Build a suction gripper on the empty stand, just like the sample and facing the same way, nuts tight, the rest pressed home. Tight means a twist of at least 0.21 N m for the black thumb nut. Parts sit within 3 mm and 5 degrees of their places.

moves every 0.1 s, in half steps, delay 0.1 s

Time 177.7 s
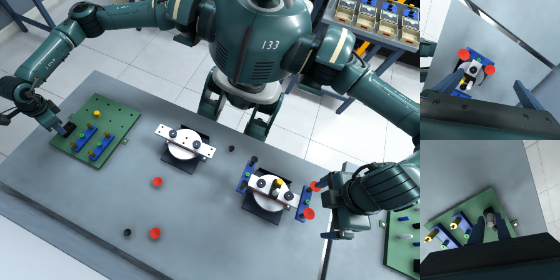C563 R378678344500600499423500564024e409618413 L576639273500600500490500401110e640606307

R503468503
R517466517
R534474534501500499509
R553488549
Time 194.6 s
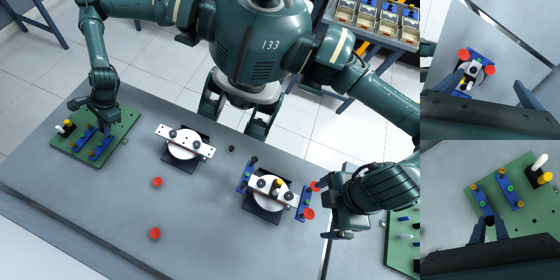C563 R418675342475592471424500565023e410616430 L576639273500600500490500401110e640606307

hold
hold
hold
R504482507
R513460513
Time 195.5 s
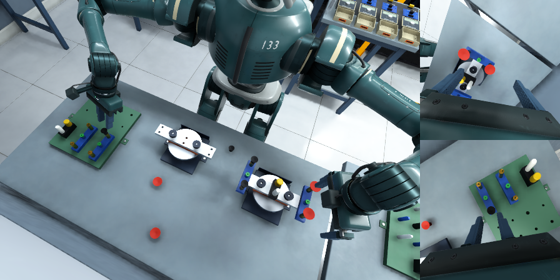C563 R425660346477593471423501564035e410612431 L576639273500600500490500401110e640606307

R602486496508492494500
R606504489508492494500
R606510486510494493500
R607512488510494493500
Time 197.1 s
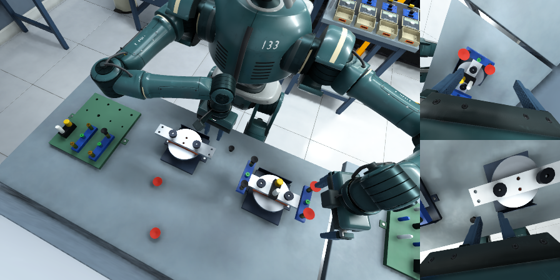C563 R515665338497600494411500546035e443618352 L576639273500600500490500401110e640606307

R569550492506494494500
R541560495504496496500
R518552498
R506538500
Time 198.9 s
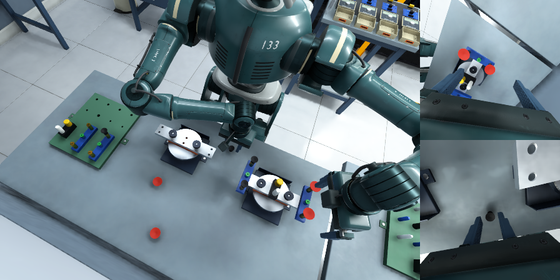C563 R532684337500600500409500541035e457629347 L576639273500600500490500401110e640606307

R499512501
R499512501
R500512500
R500510500
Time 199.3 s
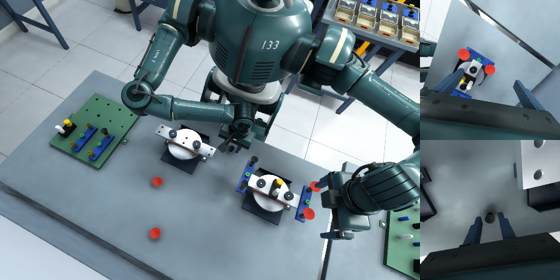C563 R532687337500600500409500541035e457630347 L576639273500600500490500401110e640606307

R500506500
hold
hold
R500500500500500500475
hold
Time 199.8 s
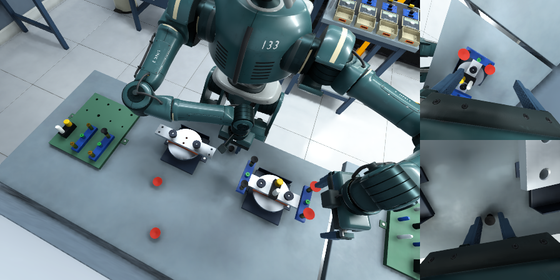C563 R532688337500600500409500541035e457631348 L576639273500600500490500401110e640606307

hold
hold
hold
hold
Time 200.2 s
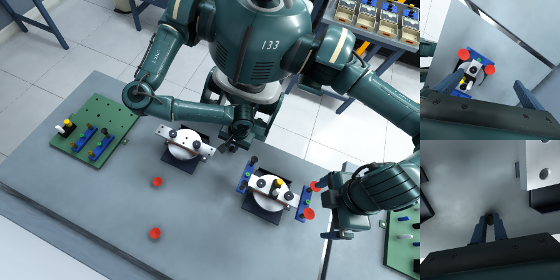C563 R532688337500600500409500541015e457631348 L576639273500600500490500401110e640606307

hold
hold
R500488500
R500472500
R501448499
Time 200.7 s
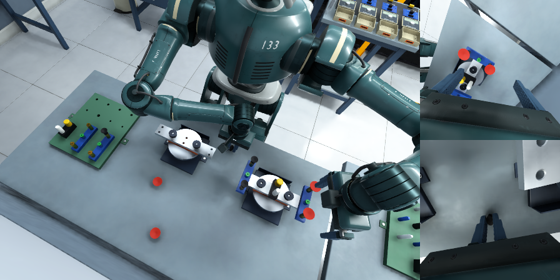C563 R532686337500600500409500541014e457631348 L576639273500600500490500401110e640606307

R500426500
R497408500
R487404499
R459420496e462438507
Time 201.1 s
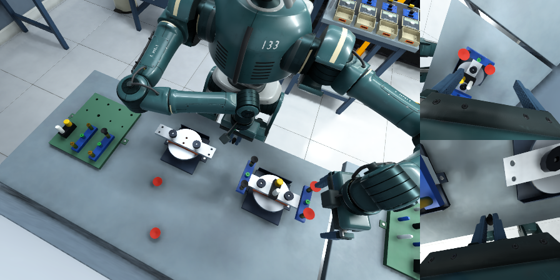C563 R531669337500600500409500541014e456623346 L576639273500600500490500401110e640606307

R429442492e437436525
R409470489e420466542
R398496489e414494556
R395506489
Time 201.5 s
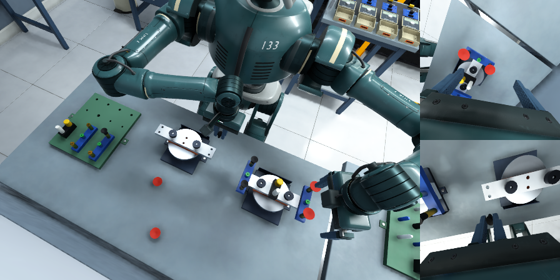C563 R515659335500600500409500541014e444612351 L576639273500600500490500401110e640606307

R395506489
R395508489501502501500
R397508488
R397506488
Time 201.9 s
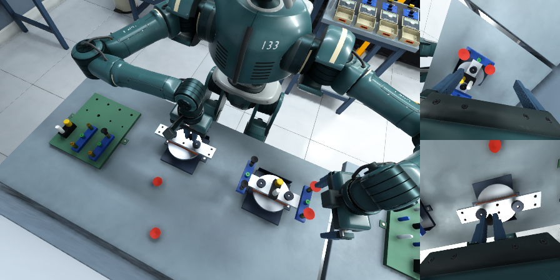C563 R492660332500600500409500542014e427613366 L576639273500600500490500401110e640606307

R395506489
R395506489
R398506489501500501500
R398508489
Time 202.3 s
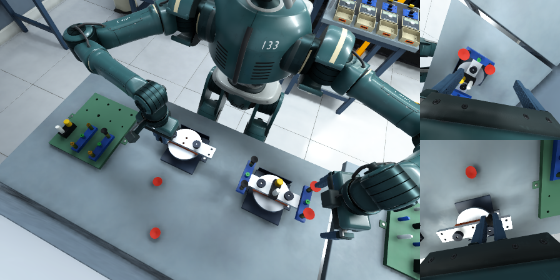C563 R469662330500600500409500542014e417614382 L576639273500600500490500401110e640606307

R397508488
R397506488
R397506488
R398506489
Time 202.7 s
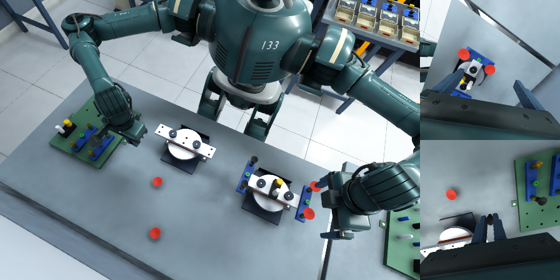C563 R446663327500600501409499542014e412614393 L576639273500600500490500401110e640606307

R398506489
R398506489500502500500
R401506489e497490509
R414508491e499490504
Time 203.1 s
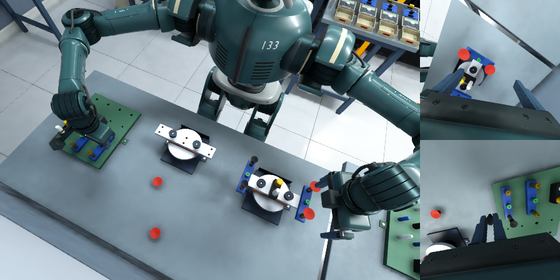C563 R423665325500600501410500543014e411614399 L576639273500600500490500401110e640606307

R432510492e500498500
R458516495e501506493
R477518497
R493518499
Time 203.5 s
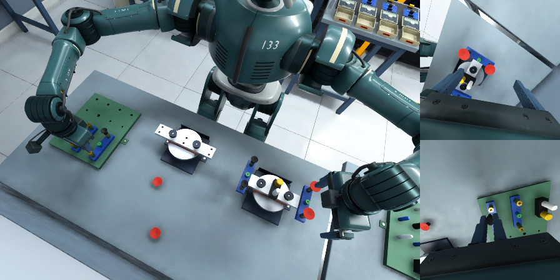C563 R410667323499600500410499543014e411613399 L576639273500600500490500401110e640606307

R497516500
R500510500
hold
hold
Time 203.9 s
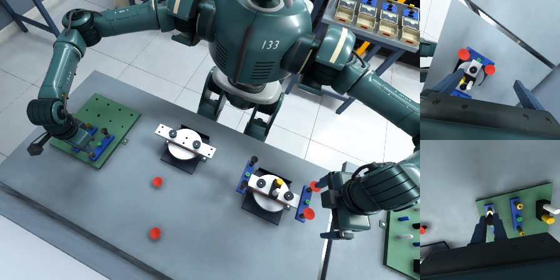C563 R409670323499600500410499543016e411614399 L576639273500600500490500401110e640606307

hold
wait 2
R500502500
R500506500
R500508500
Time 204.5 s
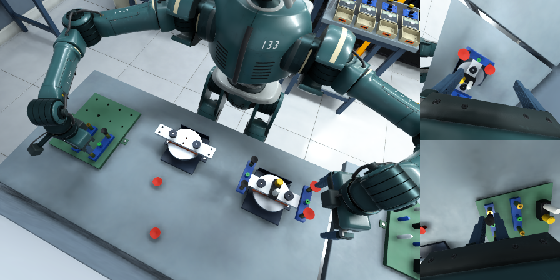C563 R409670323499600500410499543020e411615399 L576639273500600500490500401110e640606307

R500510500
R500510500
R501510501
R501510501
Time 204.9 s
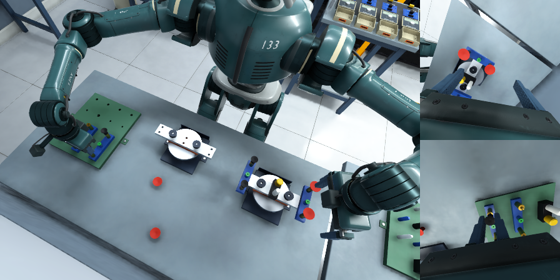C563 R409672323499600500410499543020e411615399 L576639273500600500490500401110e640606307

R500512500
R500510500
R500510500
R500514500
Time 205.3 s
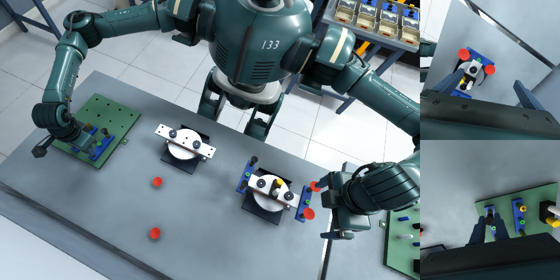C563 R410674323499600500410499543020e411616399 L576639273500600500490500401110e640606307

R500518500
R500520500
hold
hold
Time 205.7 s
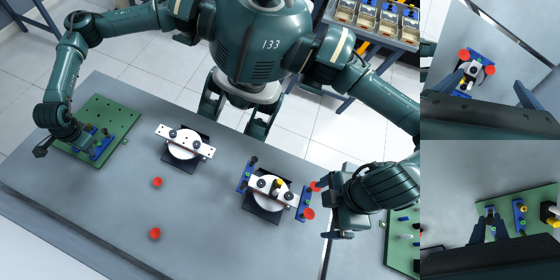C563 R410674323499600499410499543020e411616399 L577639273500600500490500401110e640606307

R499510501
R499502501501500499511
R499500501
hold
hold
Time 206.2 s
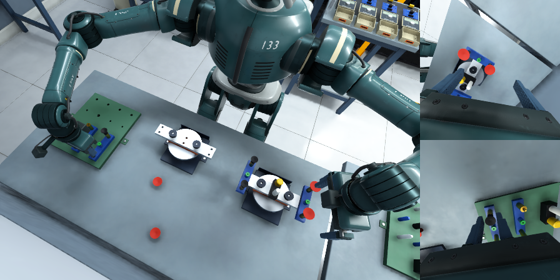C563 R409675323500600500410500543032e411616399 L576639273500600500490500401110e640606307

hold
hold
R500482500
R506466497
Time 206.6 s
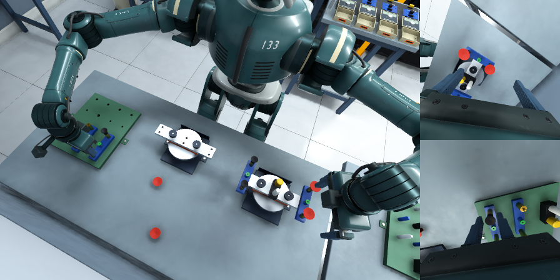C563 R409674323500600500410500543031e411616399 L576639273500600500490500401110e640606307

R535466487
R566476475500498500514
R582494468
R589512467
